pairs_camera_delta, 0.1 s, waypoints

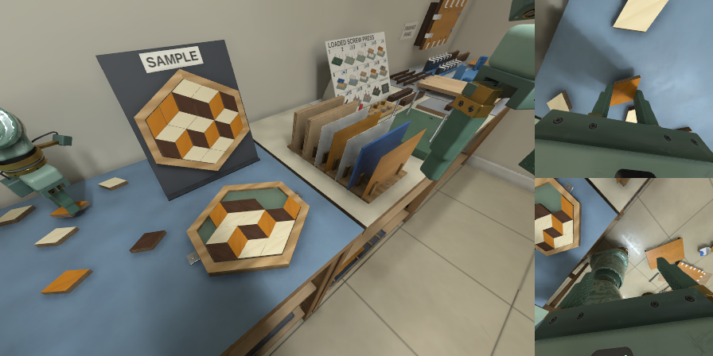R 239 -15 223, 0 73 68, 100 -5 5, 110. L -486 66 497, -1 74 67, 90 30 -32, 37. Base. Camera 420, 0 -73 -68

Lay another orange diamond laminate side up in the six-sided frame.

R: position x=+0 y=+0 z=+0 | L: position x=+24 y=-14 z=-19 rotation rx=-0.3 ry=-3.3 rz=-2.7 grip=-37 | base forward=+0 left=+0 turn_left=+0.0
